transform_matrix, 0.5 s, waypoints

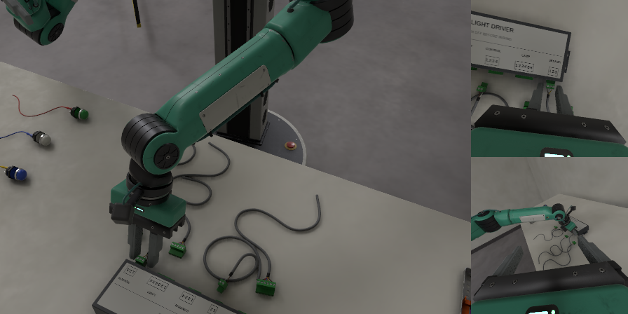R 593 -125 320, 45 84 -31, 85 -51 -15, 110. L 854 111 35, 33 -6 -94, -15 -99 1, 24. Camera 1200 375 695, -66 -20 -72, -29 96 0
right matrix: 0.286 0.848 0.446 0.593 0.192 -0.507 0.840 -0.125 0.939 -0.155 -0.308 0.320; gripper: 0.110
left matrix: 0.930 -0.153 0.334 0.854 -0.142 -0.988 -0.057 0.111 0.339 0.006 -0.941 0.035; gripper: 0.024

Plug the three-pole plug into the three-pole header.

right matrix: 0.285 0.848 0.447 0.593 0.193 -0.507 0.840 -0.124 0.939 -0.153 -0.308 0.320
left matrix: 0.932 -0.153 0.329 0.832 -0.142 -0.988 -0.057 0.115 0.333 0.006 -0.943 0.091; gripper: 0.055
